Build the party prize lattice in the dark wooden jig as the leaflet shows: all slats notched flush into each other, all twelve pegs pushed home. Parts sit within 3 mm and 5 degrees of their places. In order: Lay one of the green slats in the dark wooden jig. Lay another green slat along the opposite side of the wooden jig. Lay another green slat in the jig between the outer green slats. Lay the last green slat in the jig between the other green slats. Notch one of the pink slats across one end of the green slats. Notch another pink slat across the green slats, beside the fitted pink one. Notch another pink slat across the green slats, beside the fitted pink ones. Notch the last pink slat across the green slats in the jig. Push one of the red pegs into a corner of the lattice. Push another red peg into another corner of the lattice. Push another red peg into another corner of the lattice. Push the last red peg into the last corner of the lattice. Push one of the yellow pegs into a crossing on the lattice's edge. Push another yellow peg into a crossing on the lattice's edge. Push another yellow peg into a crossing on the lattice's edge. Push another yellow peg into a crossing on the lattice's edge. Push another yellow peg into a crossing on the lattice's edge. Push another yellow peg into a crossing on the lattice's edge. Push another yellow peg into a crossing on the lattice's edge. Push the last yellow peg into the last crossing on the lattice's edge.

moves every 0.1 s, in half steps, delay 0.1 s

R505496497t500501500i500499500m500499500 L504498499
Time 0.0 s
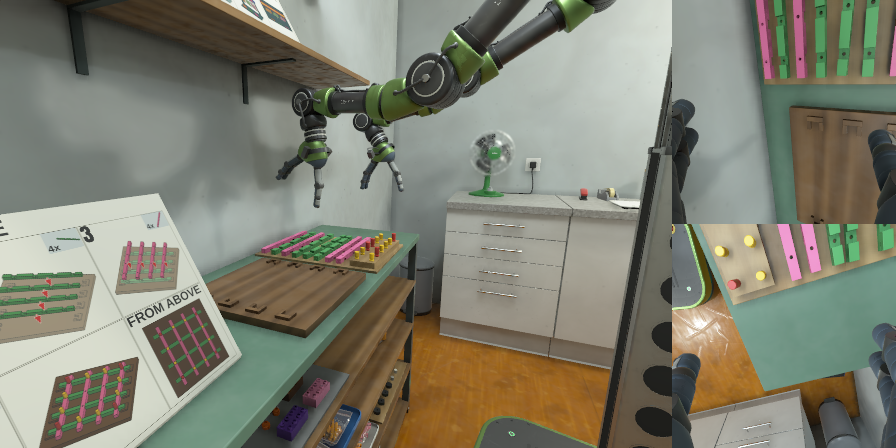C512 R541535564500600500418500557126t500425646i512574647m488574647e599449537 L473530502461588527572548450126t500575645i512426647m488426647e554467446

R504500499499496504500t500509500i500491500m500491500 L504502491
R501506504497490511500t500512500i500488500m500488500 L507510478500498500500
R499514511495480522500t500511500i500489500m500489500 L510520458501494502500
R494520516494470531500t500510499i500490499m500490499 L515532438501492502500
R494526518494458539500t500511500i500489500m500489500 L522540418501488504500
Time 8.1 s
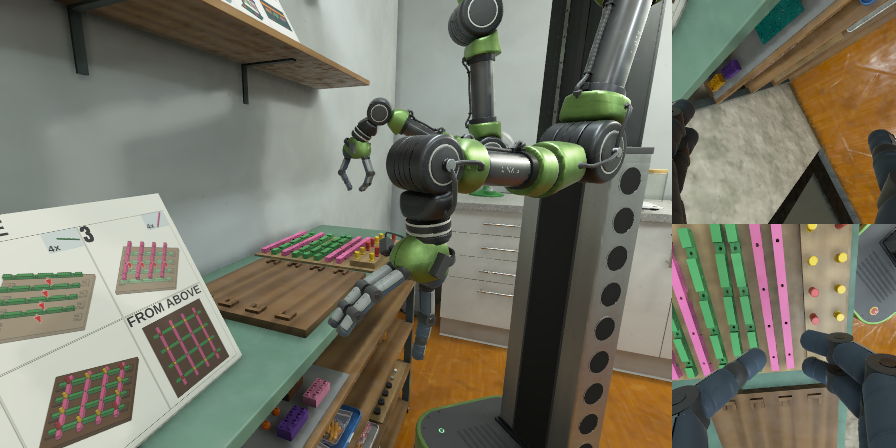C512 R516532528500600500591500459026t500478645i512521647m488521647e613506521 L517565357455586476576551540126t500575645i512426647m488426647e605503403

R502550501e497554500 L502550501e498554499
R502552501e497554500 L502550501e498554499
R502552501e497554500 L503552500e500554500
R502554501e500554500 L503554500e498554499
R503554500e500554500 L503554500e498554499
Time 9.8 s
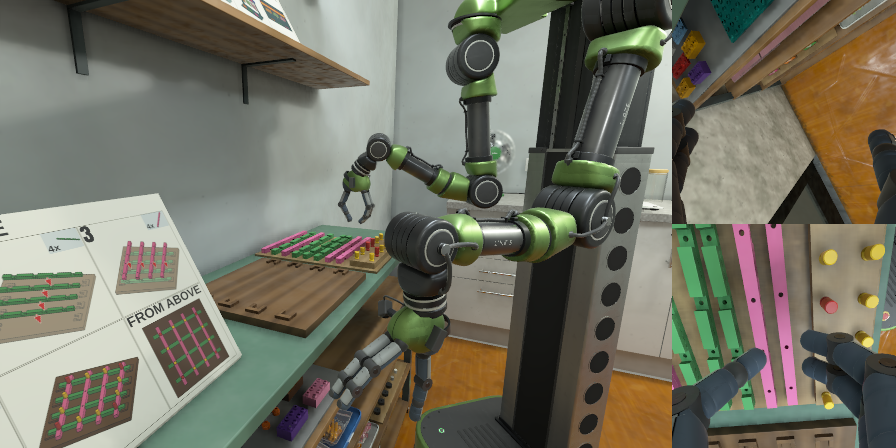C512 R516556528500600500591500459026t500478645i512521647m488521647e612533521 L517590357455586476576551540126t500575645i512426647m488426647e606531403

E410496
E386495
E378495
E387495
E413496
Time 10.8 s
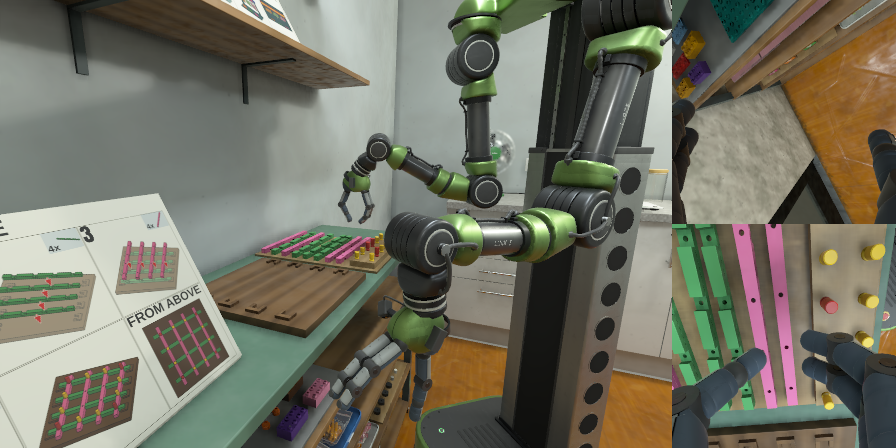C512 R516557528500600500591500459026t500478645i512521647m488521647e612533521 L517590357455586476576551540126t500575645i512426647m488426647e606531403

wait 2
R485504508t500496500i500505500m500505500
R466510517
R438518531i500504500m500504500
R417524543
R400530551
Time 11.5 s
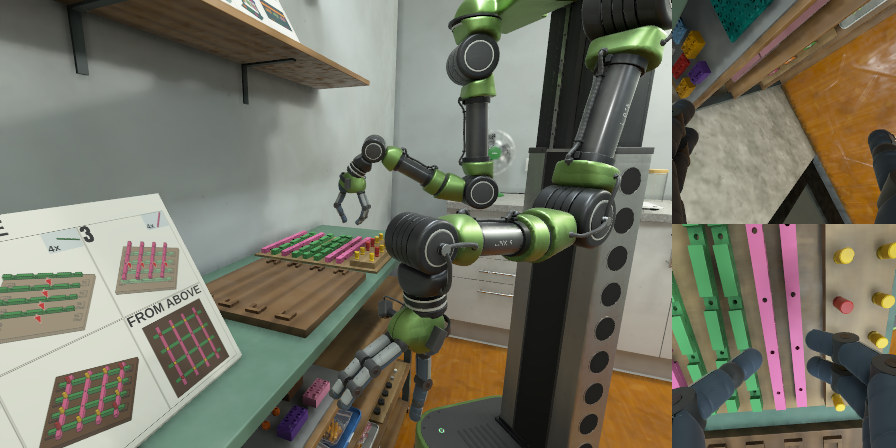C512 R511558530500600500591500459034t500474645i512525647m488525647e607534521 L517590357455586476576551540126t500575645i512426647m488426647e606531403

R391532555
R385532557
R385532557
R387532557500502502500
R391532555
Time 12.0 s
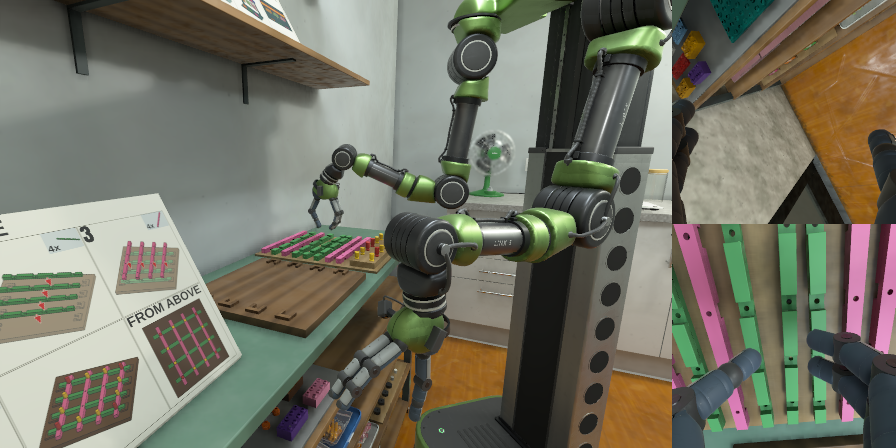C512 R489565541501600500591499459034t500474645i512526647m488526647e586534523 L517590357455586476576551540126t500575645i512426647m488426647e606531403

R402528549
R417526541
R438524531
R459520520
R477514511
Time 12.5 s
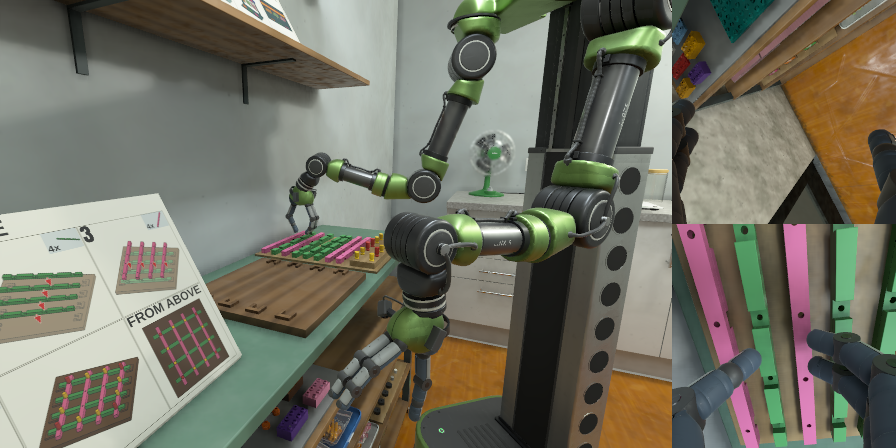C512 R469571551501600500591499458034t500474645i512526647m488526647e568530527 L517590357455586476576551540126t500575645i512426647m488426647e606531403

hold
hold
hold
hold
hold
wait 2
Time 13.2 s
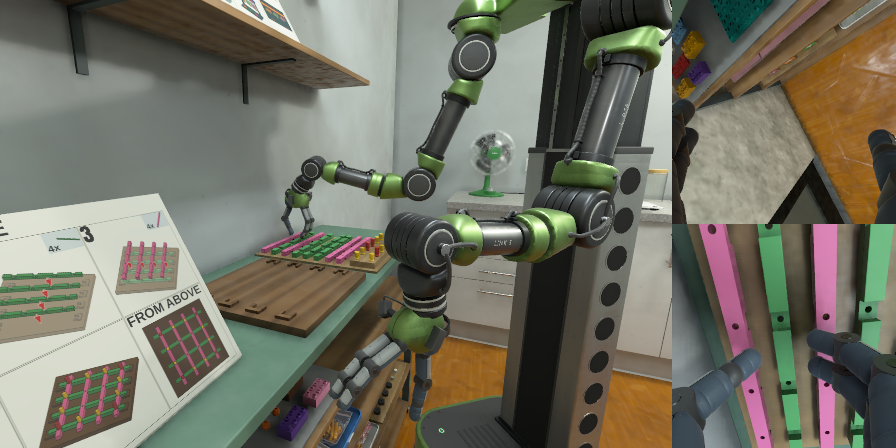C512 R466573552500600500591500458034t500474645i512526647m488526647e566529528 L517590357455586476576551540126t500575645i512426647m488426647e606531403

R502498498
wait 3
Rt500503500i500496500m500496500
R502500498t500504500i500495500m500495500
R499502494i500495500m500495500
R499504492500498500500t500504500i500495500m500495500
R497504490t500504500i500496500m500496500
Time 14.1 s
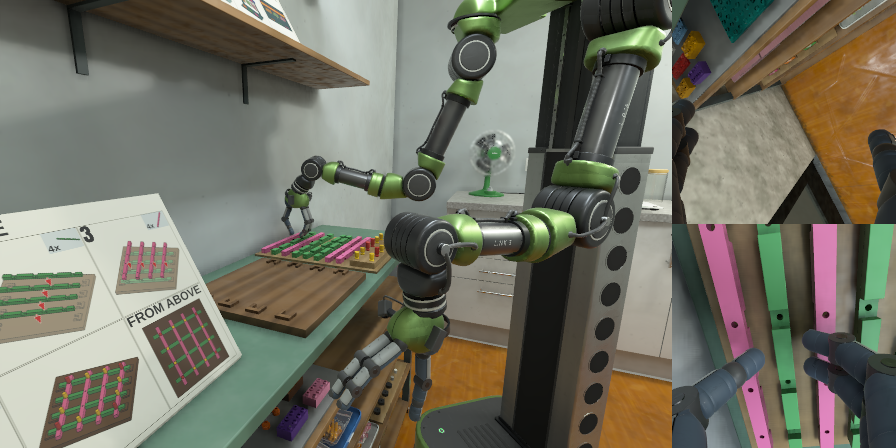C512 R466574552500600500591500458027t500477645i512522647m488522647e566529528 L517590357455586476576551540126t500575645i512426647m488426647e606531403

R497504490t500507498i500494498m500494498
R497504490500498500500t500502500i500498500m500498500
R499504492t500507498i500493498m500493498
R499502492500498502500t500499501i500501501m500501501
hold
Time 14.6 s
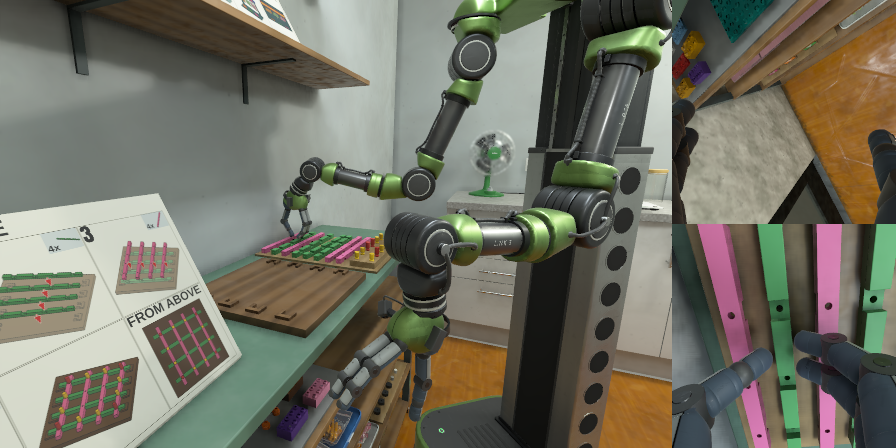C512 R465575550500600500591500459016t500483644i512516646m488516646e565529527 L517590357455586476576551540126t500575645i512426647m488426647e606531403

R502502498
R502504500t500498501
R502508500
R502510500
R502512500
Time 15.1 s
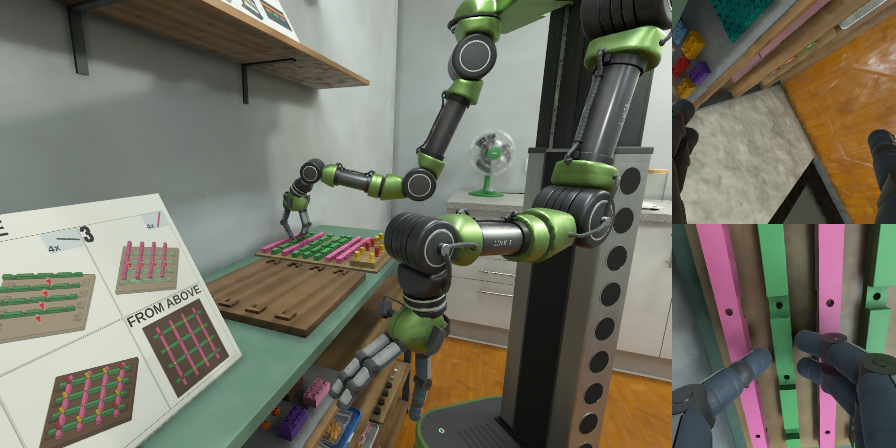C512 R464576549499600500592500460018t500482645i512517647m488517647e566529527 L517590357455586476576551540126t500575645i512426647m488426647e606531403

R502514500
R502512500
R502510500
R502508500
hold
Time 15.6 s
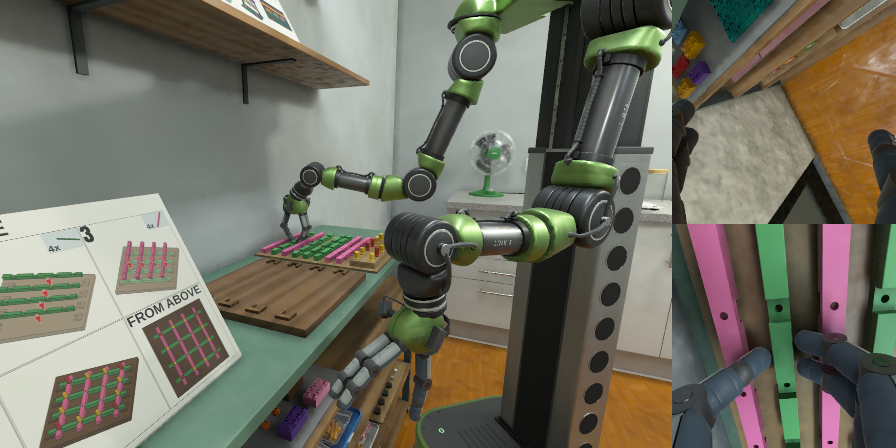C512 R464579549500600500592500460018t500481646i512517647m488517647e566529527 L517590357455586476576551540126t500575645i512426647m488426647e606531403

hold
Ri500501500m500501500
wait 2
Rt500505500i500496500m500496500
hold
Rt500505500i500496500m500496500
Rt500501499i500499500m500499500
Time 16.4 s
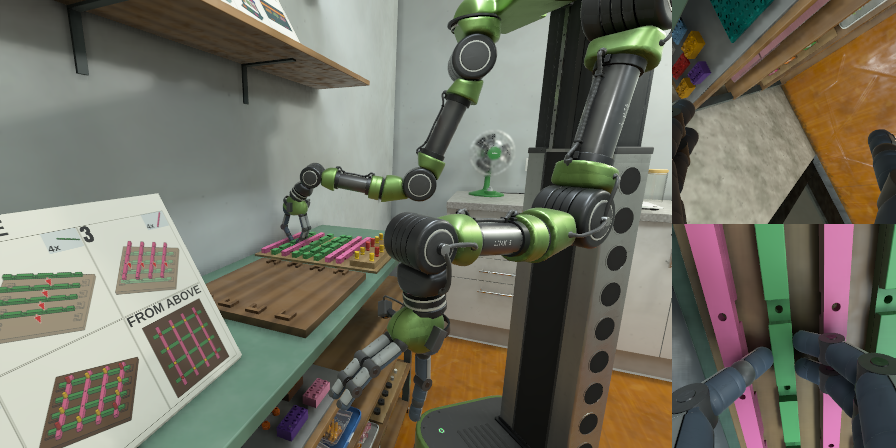C512 R464579549500600500592500460014t500484646i512515646m488515646e566529527 L517590357455586476576551540126t500575645i512426647m488426647e606531403

Rt500505498i500498499m500498499
Rt500508497i500495498m500495498
Rt500508497
Rt500508497i500494498m500494498
R502490500
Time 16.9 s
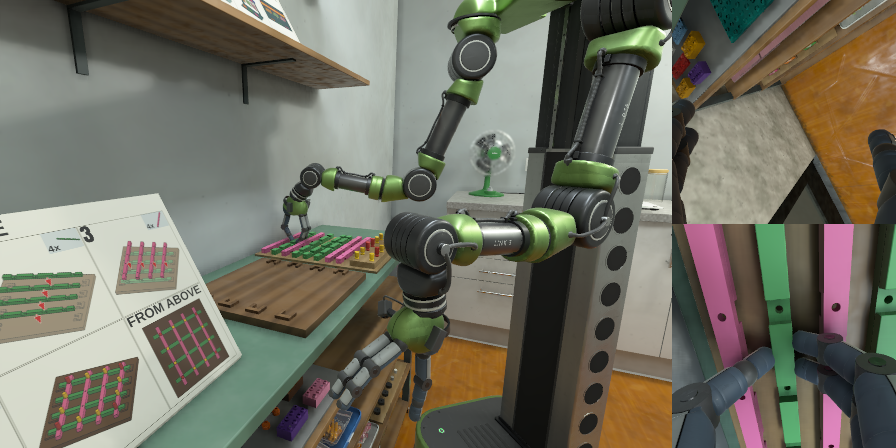C512 R464579549499600500592500460012t500485645i512514646m488514646e566529527 L517590357455586476576551540126t500575645i512426647m488426647e606531403

R502474500
R498456488
R491444465500500500500
R484450432500500498500
R477466402
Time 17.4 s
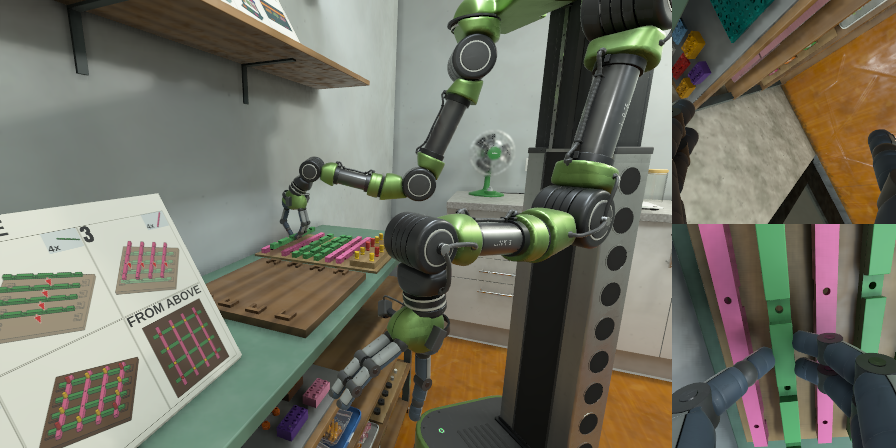C512 R463573546500600500592500460012t500485645i512514646m488514646e565529526 L517590357455586476576551540126t500575645i512426647m488426647e606531403

R472484381
R469494371500500498500
R471498369
R469496369498500498500
R470496369
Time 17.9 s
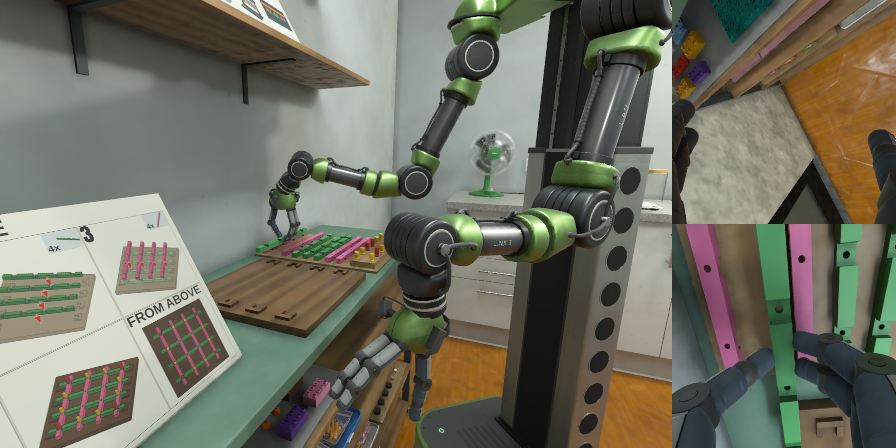C512 R457570521501600500592499460012t500485645i512514646m488514646e559526520 L517590357455586476576551540126t500575645i512426647m488426647e606531403

R469496369
R470498369498500498500
R468498367
R468498367
R468498367
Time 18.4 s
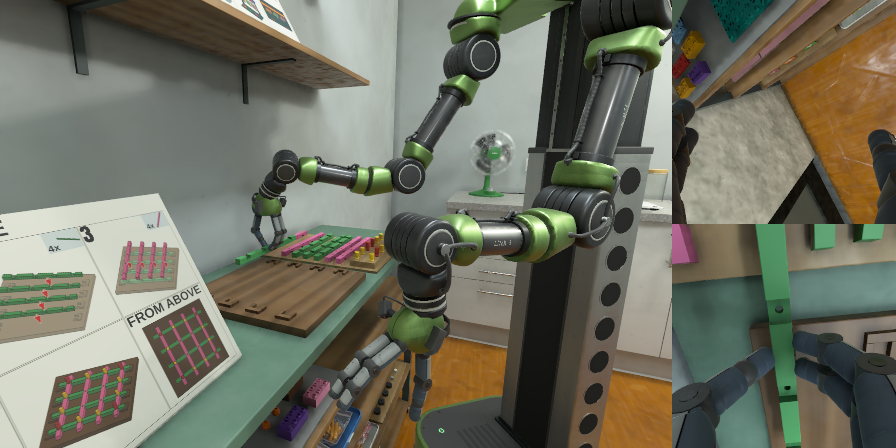C512 R450570494502600499591497460012t500485645i512514646m488514646e550521510 L517590357455586476576551540126t500575645i512426647m488426647e606531403

R471496371500500498500
R471496375
R475496384
R477498400498500500500
R482502422
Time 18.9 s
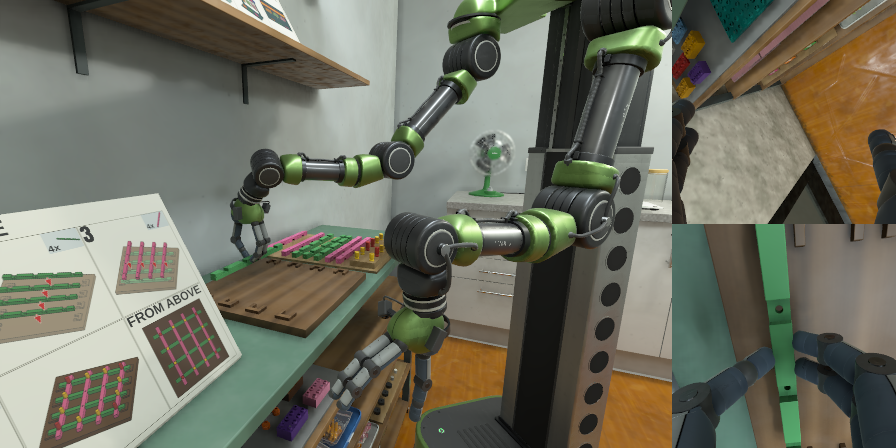C512 R444570468504600499591496460012t500485645i512514646m488514646e538509497 L517590357455586476576551540126t500575645i512426647m488426647e606531403

R488508449
R496510470
hold
R501502496
hold
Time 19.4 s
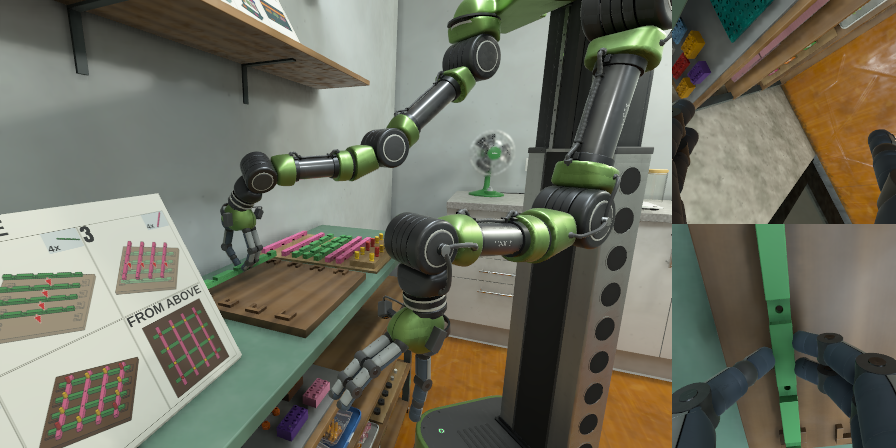C512 R442572459504600498591496460012t500485645i512514646m488514646e533501490 L517590357455586476576551540126t500575645i512426647m488426647e606531404

hold
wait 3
R503498504
R503498506t500506498
hold
hold
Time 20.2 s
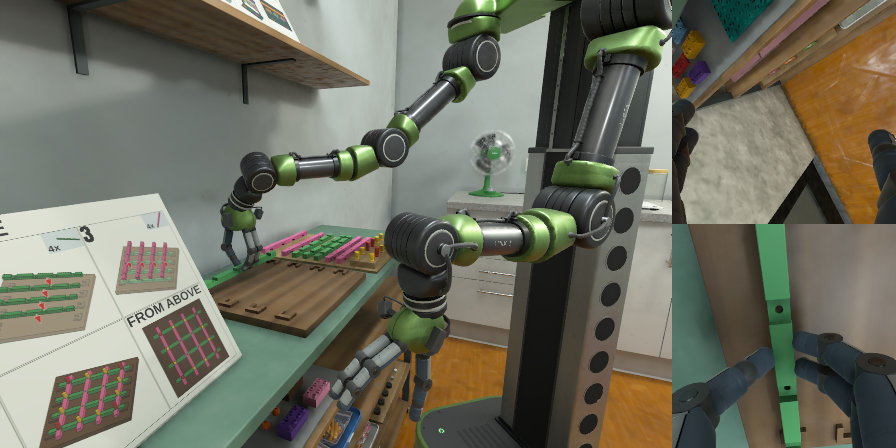C512 R441572459504600498591496460012t500485645i512514646m488514646e533501490 L517590357455586476576551540126t500575645i512426647m488426647e606531404

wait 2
R504500501
R506502499500500502500
R506506499
R504510499
R504512501
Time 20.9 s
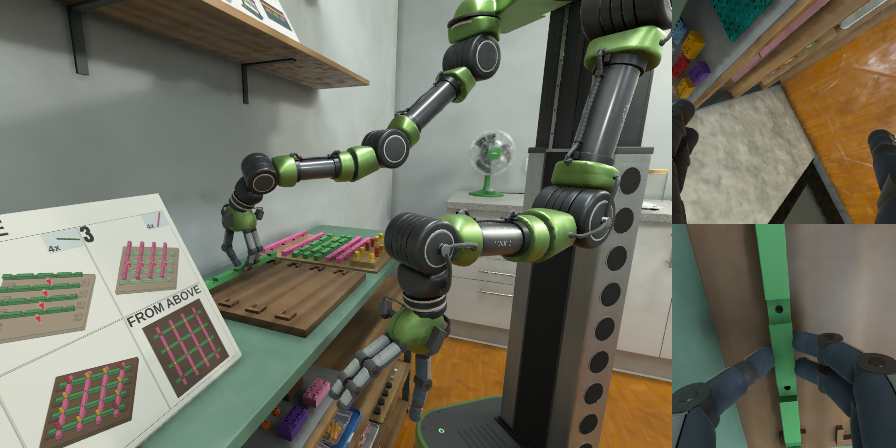C512 R442573459503600498591497460012t500485645i512514646m488514646e533502490 L517590357455586476576551540126t500575645i512426647m488426647e606531404

R502510502
R502510502
R502510502
R502510502
R502510502
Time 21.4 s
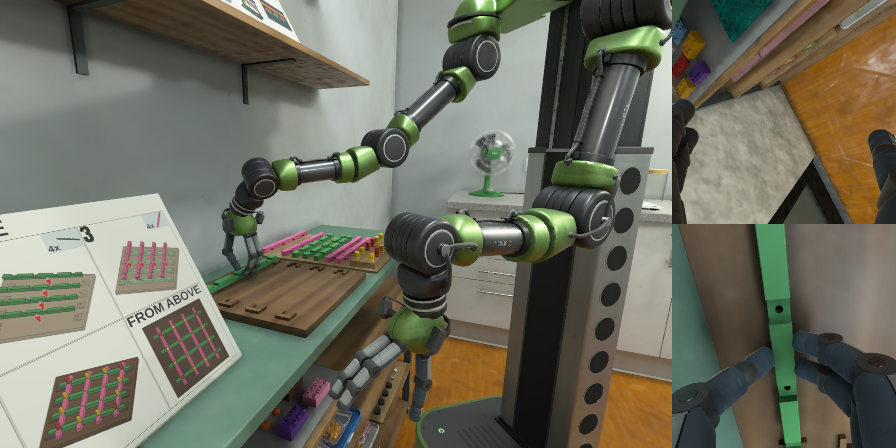C512 R442575459503600499591497460012t500485645i512514646m488514646e533501490 L517590357455586476576551540126t500575645i512426647m488426647e606531404

R502506502
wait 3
Rt500503499i500497499m500497499
Rt500501500i500500501m500499500
Rt500498500i500502500m500502500
Rt500497500i500503500m500503500
Rt500496500i500504500m500504500
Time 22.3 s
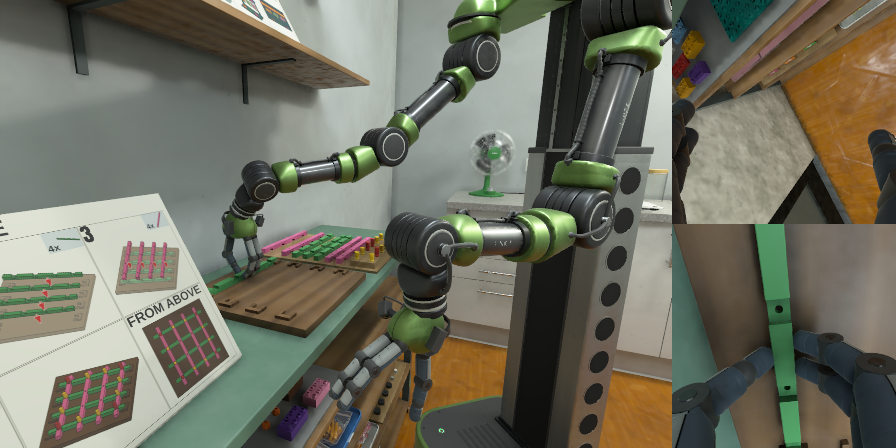C512 R442577459503600499591497460014t500484646i512515647m488515647e532501489 L517590357455586476576551540126t500575645i512426647m488426647e606531404

Rt500492500i500508500m500508500
Rt500492500i500508500m500509500
Ri500507500m500507500
hold
Rt500498500
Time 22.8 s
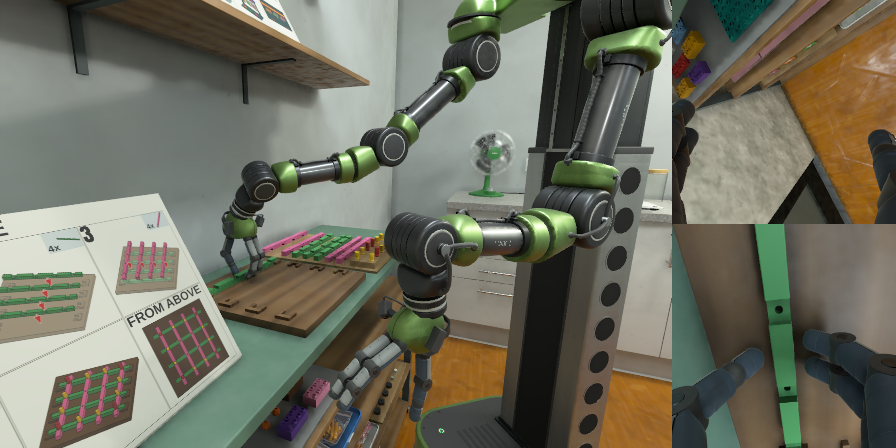C512 R442577459503600499591497460032t500475646i512524647m488524647e533501489 L517590357455586476576551540126t500575645i512426647m488426647e606531404

R503488504t500499500
R505468503
R514458524
R531464558
R548478594
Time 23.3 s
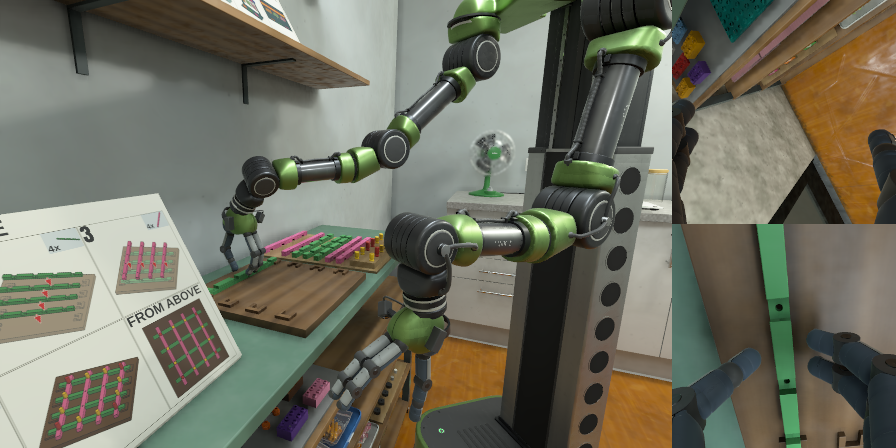C512 R442573459503600499591497460035t500473646i512526647m488525647e534503490 L517590357455586476576551540126t500575645i512426647m488426647e606531404

R558490619500500502500
R563494628
R566498632
R566498632502500500500
R566500632502500500500
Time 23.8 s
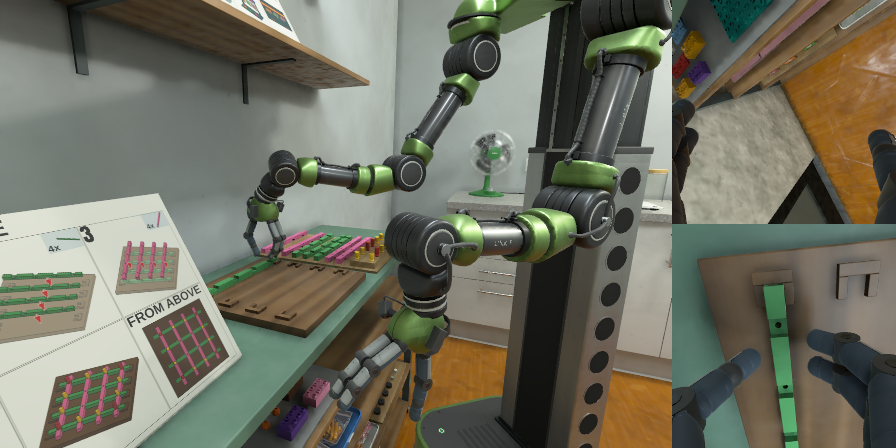C512 R453571482501600498591498460035t500473646i512526647m488525647e550520504 L517590357455586476576551540126t500575645i512426647m488426647e606531404

R564500632
R564500632
R566500630
R566498630502500502500
R565498628
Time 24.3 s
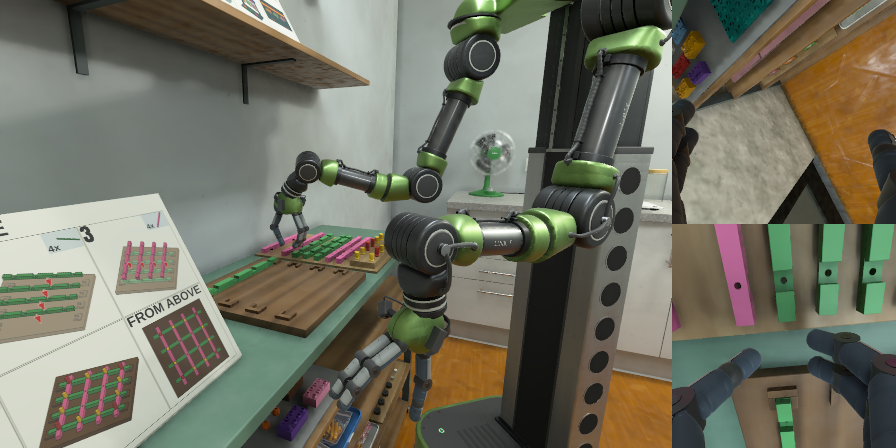C512 R466571509501600499592499460035t500473646i512526647m488525647e566529516 L517590357455586476576551540126t500575645i512426647m488426647e606531403

R563498628
R560502618
R554504607
R543510583
R529518556
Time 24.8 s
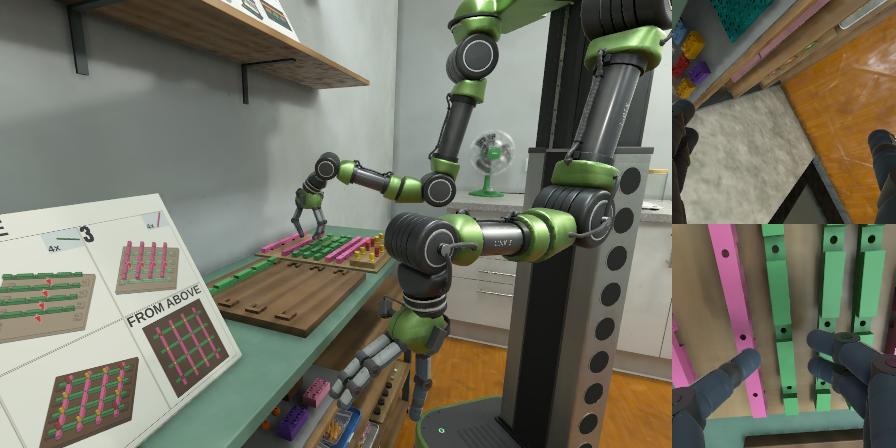C512 R478571534500600499592499460035t500473646i512526647m488525647e579533522 L517590357455586476576551540126t500575645i512426647m488426647e606531403

R517522532
hold
hold
hold
hold
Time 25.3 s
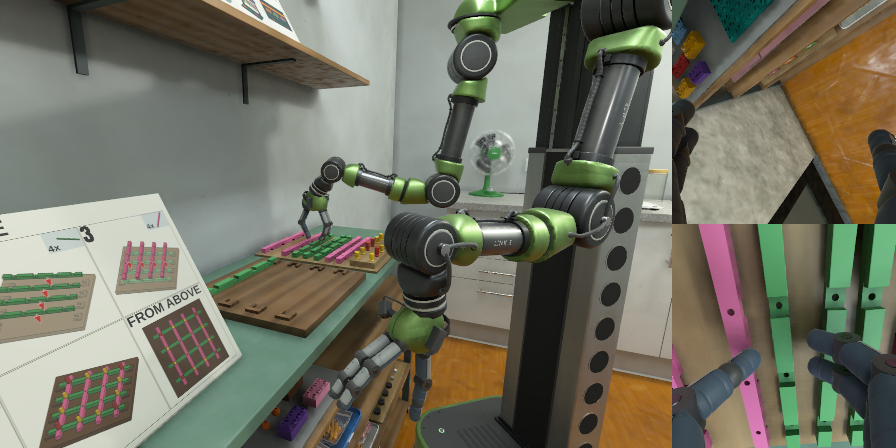C512 R482574542500600500592499460035t500473646i512526647m488525647e582533523 L517590357455586476576551540126t500575645i512426647m488426647e606531403

hold
hold
R502500498
R500500498
hold
hold
R502498500
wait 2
R502510500t500505500i500494500m500495500
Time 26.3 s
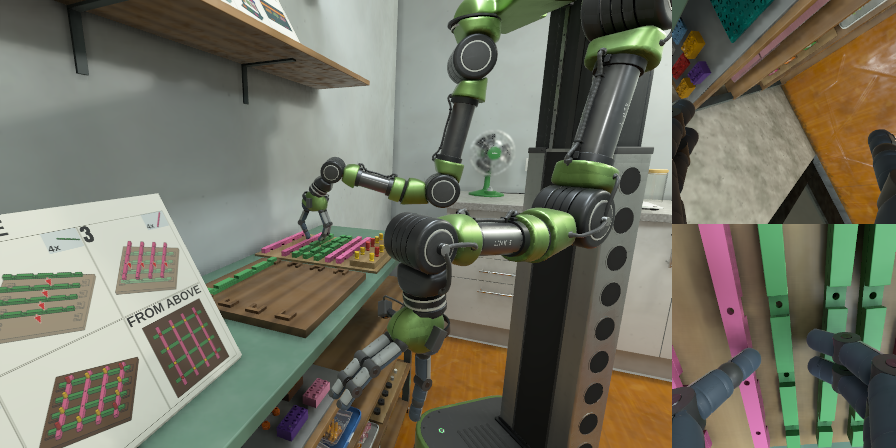C512 R482574542500600500592500460035t500473646i512526647m488525647e582533523 L517590357455586476576551540126t500575645i512426647m488426647e606531403

R502522500500500502500
R502528500t500505500m500495500
R502526500t500505500i500494500m500495500
R500516500t500505500i500494500m500495500
R500508500t500505500i500494500m500495500
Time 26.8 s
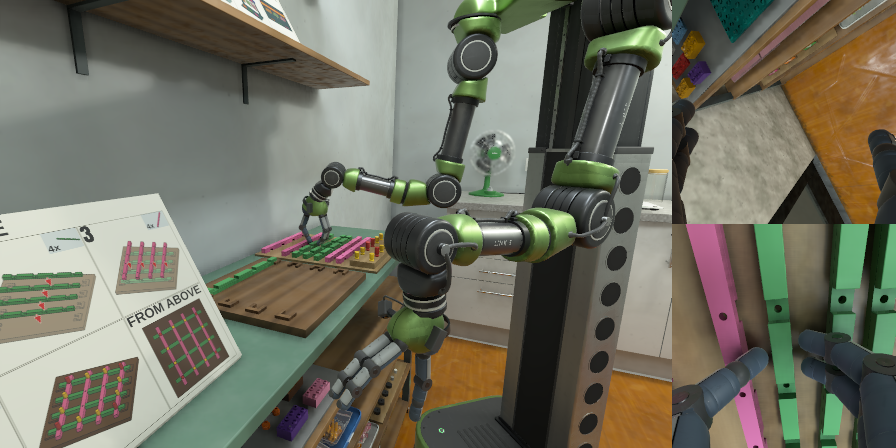C512 R482579541500600500592500460022t500480646i512518647m488519647e583533523 L517590357455586476576551540126t500575645i512426647m488426647e606531403

Rt500505500i500494500m500495500
R502496502t500505500i500494500m500495500
R502480502t500501500i500499500m500495500
R503462495t500502500i500497499m500499500
R505452465t500505498i500495498m500497499
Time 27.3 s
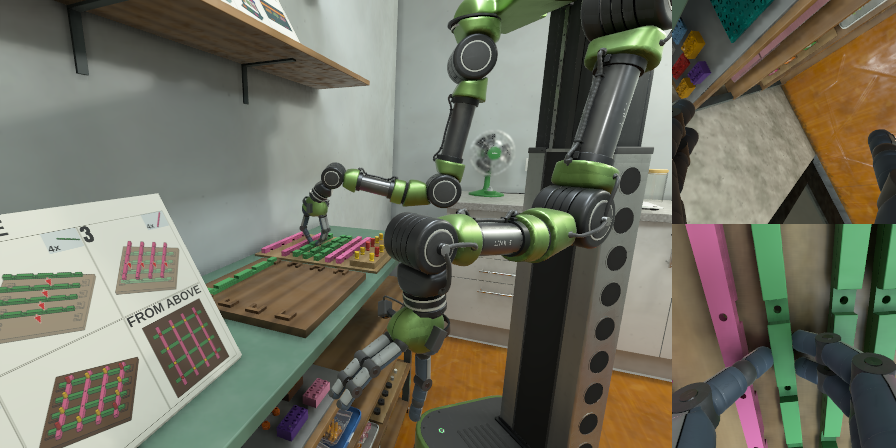C512 R482578542500600500591500460013t500483646i512514648m488514647e583533523 L517590357455586476576551540126t500575645i512426647m488426647e606531403

R508454428t500509497i500492497m500495498
R511468393500500498500t500509496m500494497
R511482371t500509496i500492497m500493497
R512492361t500509497
R513498357t500508497
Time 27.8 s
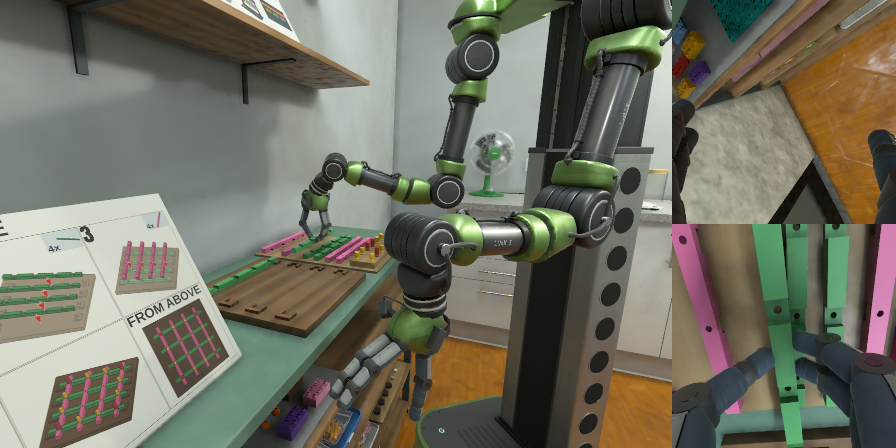C512 R483571524500600500592500460011t500485645i512513647m488514647e584533521 L517590357455586476576551540126t500575645i512426647m488426647e606531403

R515498354498500498500
R515498354
R515498354497500496500
R515498354
R513498353
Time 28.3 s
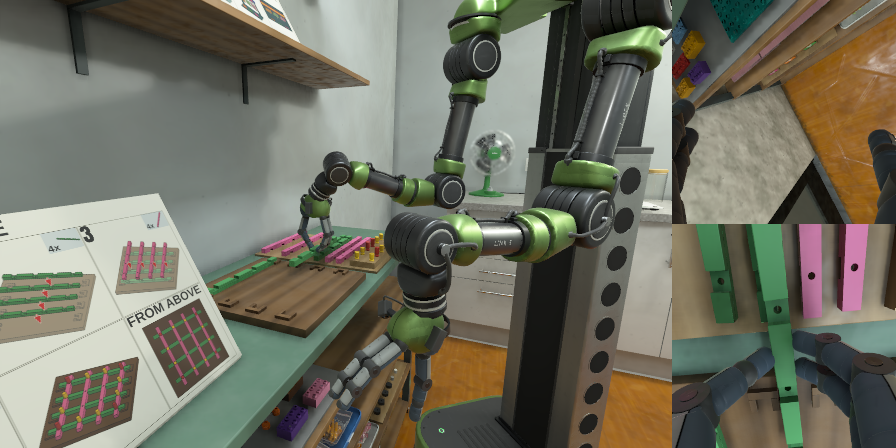C512 R486571493501600500591499460011t500485645i512513647m488514647e581533516 L517590357455586476576551540126t500575645i512426647m488426647e606531403

R515498352
R513498355498500498500
R515498354
R513498357
R514498362498500498500
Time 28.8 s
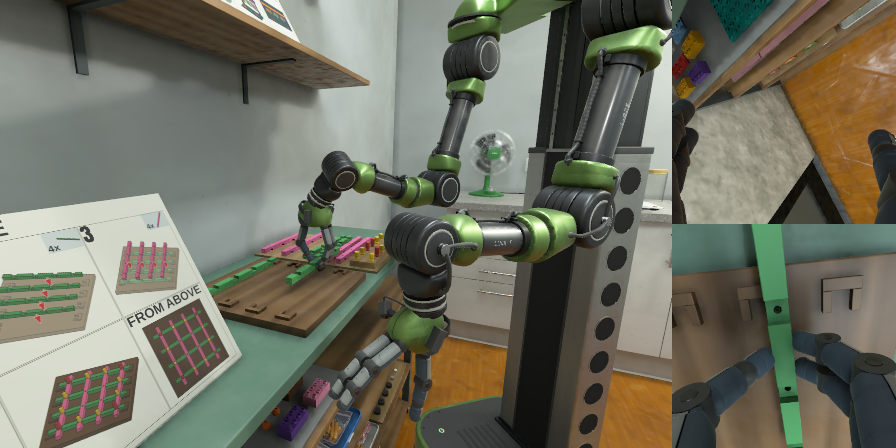C512 R488571463503600499591497460011t500485645i512513647m488514647e574530506 L517590357455586476576551540126t500575645i512426647m488426647e606531403

R512500375
R510500393
R509506422
R507510450
R504510475
